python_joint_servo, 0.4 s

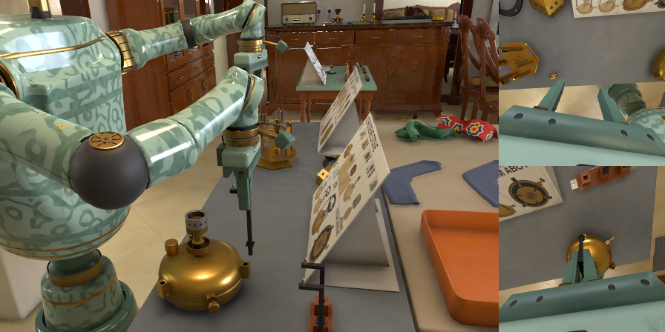R joints 81 23 -78 99 119 -122 118, 453 -69 210, 1 0 -100, -3 -100 0, 8. L joints 107 74 -89 116 141 -124 -111, 394 365 316, 0 0 -100, -29 -96 0, 62. Torso joints 370. Base. Camera 604 -757 571, -18 91 -38, 98 18 -4
right.servo_j([1.421, 0.396, -1.362, 1.735, 2.083, -2.125, 2.060])
right.gripper.move(0.008)
left.servo_j([1.871, 1.297, -1.556, 2.028, 2.461, -2.156, -1.942])
left.gripper.move(0.062)
torso.move(0.370)
base.move(0.000, 0.000, 0.000)

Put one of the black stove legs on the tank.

right.servo_j([1.410, 0.414, -1.372, 1.777, 2.072, -2.114, 2.079])
right.gripper.move(0.000)
left.servo_j([1.871, 1.297, -1.556, 2.029, 2.461, -2.156, -1.941])
